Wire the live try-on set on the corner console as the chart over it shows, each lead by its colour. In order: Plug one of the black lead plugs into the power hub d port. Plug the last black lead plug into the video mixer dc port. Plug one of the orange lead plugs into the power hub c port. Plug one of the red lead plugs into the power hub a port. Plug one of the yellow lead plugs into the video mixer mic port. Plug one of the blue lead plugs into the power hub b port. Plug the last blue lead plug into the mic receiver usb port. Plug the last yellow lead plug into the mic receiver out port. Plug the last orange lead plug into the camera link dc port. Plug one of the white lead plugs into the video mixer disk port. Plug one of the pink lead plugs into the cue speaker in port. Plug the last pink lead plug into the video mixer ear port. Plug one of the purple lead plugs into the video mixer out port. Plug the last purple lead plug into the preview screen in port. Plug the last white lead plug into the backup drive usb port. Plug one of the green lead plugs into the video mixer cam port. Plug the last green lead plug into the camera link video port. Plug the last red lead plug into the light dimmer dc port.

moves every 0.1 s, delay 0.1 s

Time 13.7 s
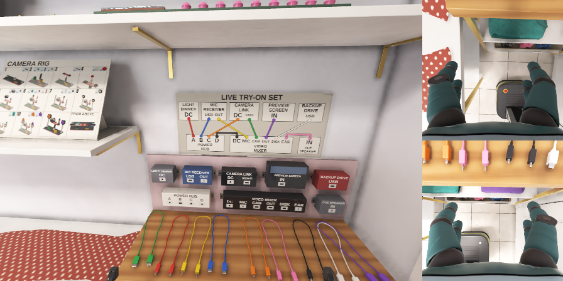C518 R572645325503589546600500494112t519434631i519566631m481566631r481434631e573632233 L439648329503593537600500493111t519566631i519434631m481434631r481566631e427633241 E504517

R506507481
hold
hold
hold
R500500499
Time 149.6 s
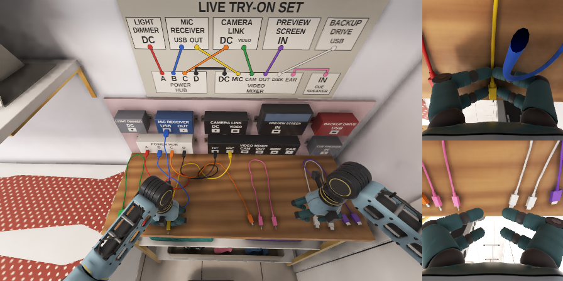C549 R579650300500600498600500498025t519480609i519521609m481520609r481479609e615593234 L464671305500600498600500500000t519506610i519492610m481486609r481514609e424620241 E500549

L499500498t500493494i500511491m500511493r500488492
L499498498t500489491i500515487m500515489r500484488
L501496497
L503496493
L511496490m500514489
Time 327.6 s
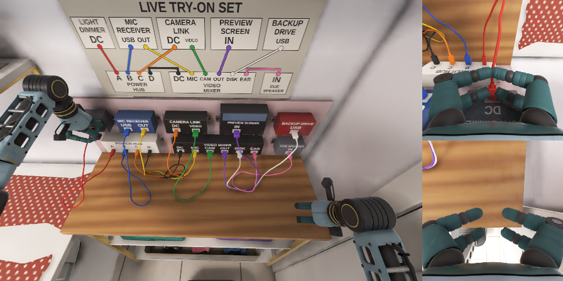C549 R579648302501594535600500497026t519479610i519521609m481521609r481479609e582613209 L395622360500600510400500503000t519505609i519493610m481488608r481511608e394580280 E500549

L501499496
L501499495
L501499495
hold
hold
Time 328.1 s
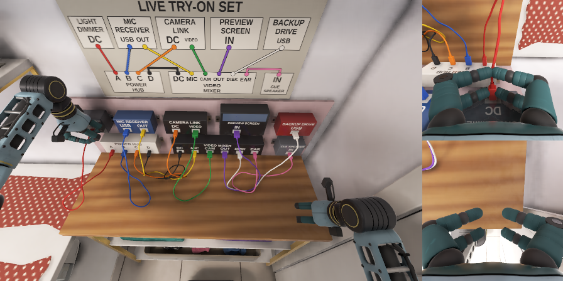C549 R580648301501594534600500497026t519479610i519521609m481521609r481479609e582613207 L395622358500600509400500503000t519505609i519493610m481488608r481511608e393580277 E500549

hold
L501499498
L501499501
L501499502
L501500504
L500501505
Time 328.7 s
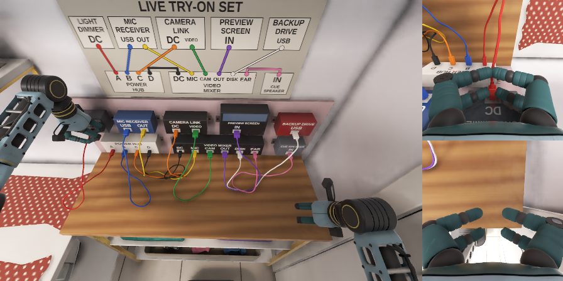C549 R580648301501594535600500497026t519479610i519521609m481521609r481479609e582613207 L395622359500600509400500503000t519505609i519493610m481488608r481511608e393580278 E500549

L500501507
L500502507
L501503506
L501502506
L501501506
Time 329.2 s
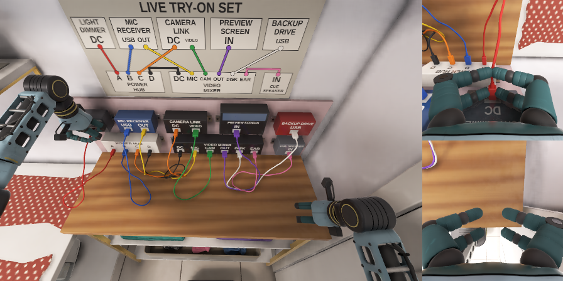C549 R579648302501594535600500497026t519479610i519521609m481521609r481479609e582613209 L395622361500600510400500503000t519505609i519493610m481489608r481511608e394580281 E500549

hold
hold
L501500502
L501499498
L501499497
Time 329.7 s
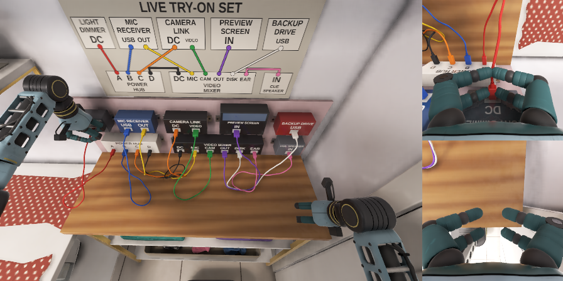C549 R580648302501594535600500497026t519479610i519521609m481521609r481479609e582613209 L395622360500600510400500503000t519505609i519493610m481489608r481511608e394580280 E500549

L501499496
L501499496
hold
hold
hold
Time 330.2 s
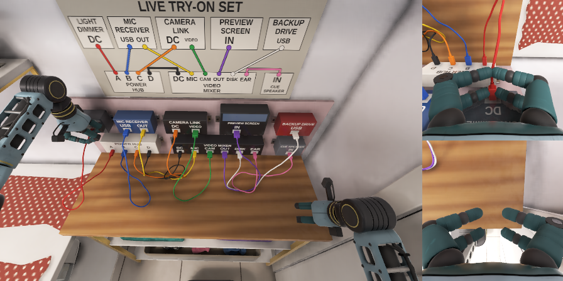C549 R580648301501594534600500497026t519479610i519521609m481521609r481479609e582613207 L395622358500600509400500503000t519505609i519493610m481488608r481511608e393580277 E500549

L501499500
L501499503
L501500505
L501500506
L500500506
hold
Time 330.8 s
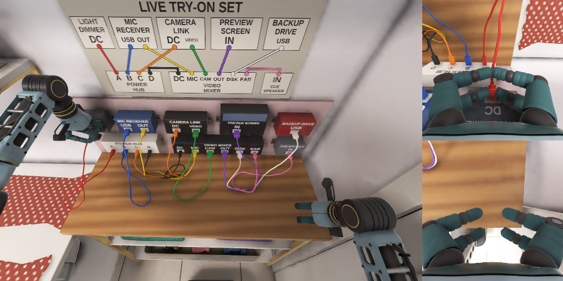C549 R579648302501594535600500497026t519479610i519521609m481521609r481479609e582613208 L395622360500600509400500503000t519505609i519493610m481488608r481511608e394580280 E500549

L500500502
L501500499
L501499499
hold
hold
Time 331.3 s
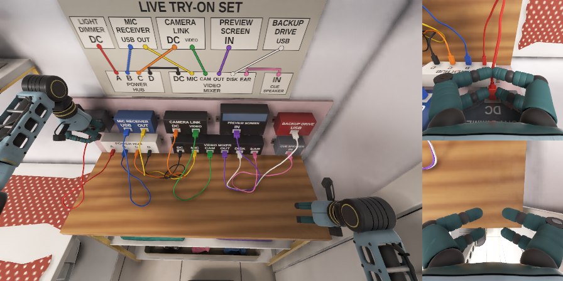C549 R580648302501594535600500497026t519479610i519521609m481521609r481479609e582613208 L395622359500600509400500503000t519505609i519493610m481488608r481511608e393580279 E500549

L501499500
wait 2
L501499499t500492492i500513488m500512490r500488491
Lt500503498i500501496m500502497r500498498
Lt500517501i500486500m500490501r500510502
L501497498t500520502i500480502m500486502r500515503
L501492497t500518503i500480503m500485503r500516503
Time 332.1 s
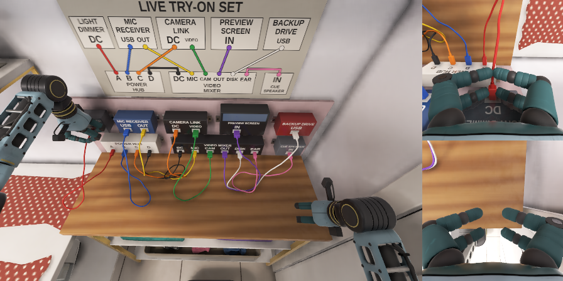C549 R580648302501594535600500497026t519479610i519521609m481521609r481479609e582613208 L395622359500600509400500503002t519510608i519491608m481486608r481513608e393580278 E500549

L502485492t500509501i500489502m500491502r500509502
L507478480t500503500i500496500r500503500
L515476466m500499500
L523483451499500500500
L529493440
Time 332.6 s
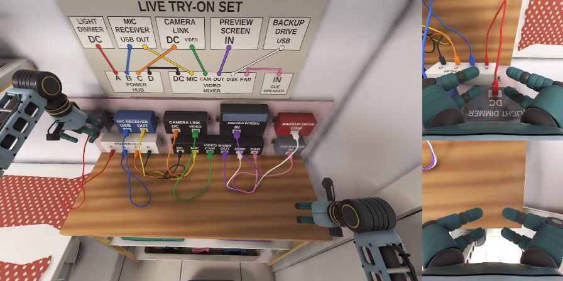C549 R580648301501594534600500497026t519479610i519521609m481521609r481479609e582613207 L397616354500600510400499503036t519526611i519474611m481473611r481526611e390579274 E500549

L532503433497500499500
L530508429496501499500
L520509429495501499500
L508507430495500499500e471434447
L495503439495501499500e478393455
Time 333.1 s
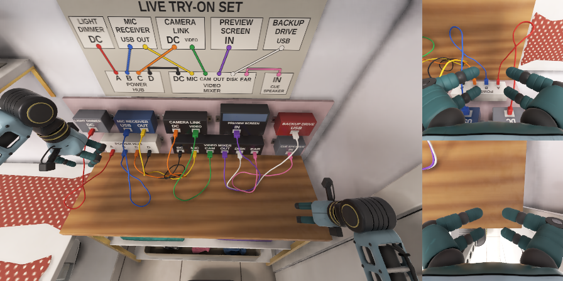C549 R580648301501594534600500497026t519479610i519521609m481521609r481479609e582613208 L408616328499600508400499503036t519526611i519474610m481473611r481526611e378575254 E500549

L483499450e493379465
L474496460496501498500e508393474
L467494470497499498500
L464493479
L471495487
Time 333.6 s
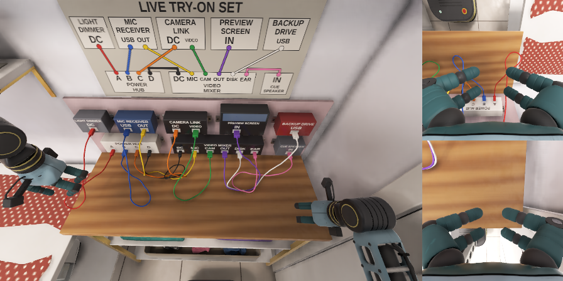C549 R579648302501594535600500497026t519479610i519521609m481521609r481479609e582613208 L401617308500600503400499504036t519526611i519474610m481473611r481526611e375535240 E500549

hold
L493499497
hold
hold
hold
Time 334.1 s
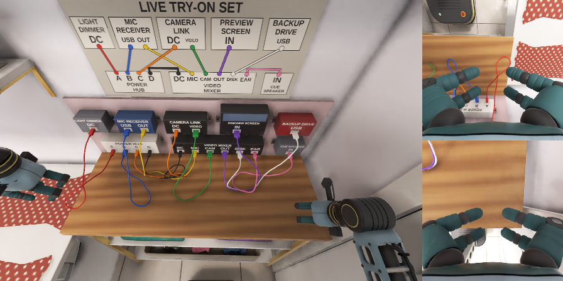C549 R580648302501594535600500497026t519479610i519521609m481521609r481479609e582613208 L393616305501600503400501503036t519526611i519474610m481473611r481526611e377529236 E500549

hold
hold
hold
L501499499
hold
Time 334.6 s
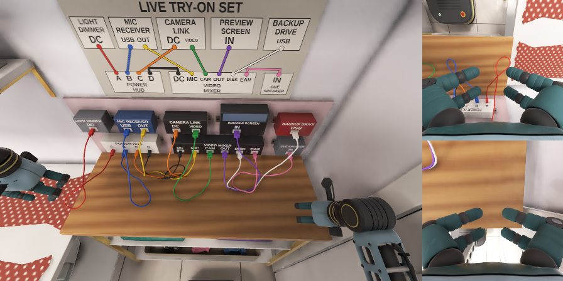C549 R580648302501594535600500497026t519479610i519521609m481521609r481479609e582613208 L393616305500600502400500503036t519526611i519474610m481473611r481526611e377529236 E500549

hold
hold
hold
hold
hold
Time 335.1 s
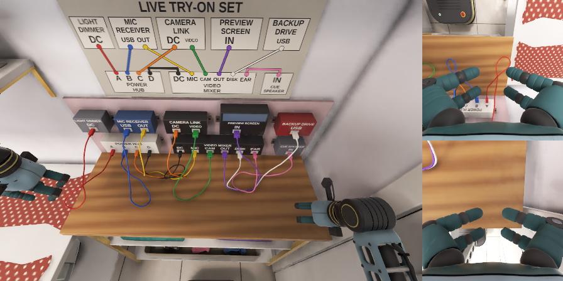C549 R580648302501594535600500497026t519479610i519521609m481521609r481479609e582613208 L393616305500600502400500503036t519526611i519474610m481473611r481526611e377529236 E500549

done
